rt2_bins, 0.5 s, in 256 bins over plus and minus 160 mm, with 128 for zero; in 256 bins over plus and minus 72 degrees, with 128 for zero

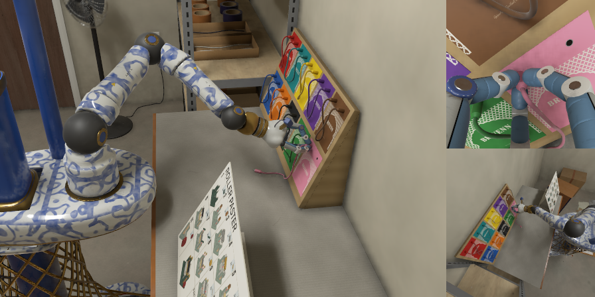R 722 84 171, 90 -8 -43, -42 -41 -81, 6, tips 0 -10 144, 10 5 145, -11 5 145. Base. Camera 327 -1026 963, 10 81 -57, 99 -12 -1

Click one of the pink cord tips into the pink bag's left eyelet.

0 122 127 130 128 127 128 255 128 128 128 128 128 128 128 128 128 128 128 128
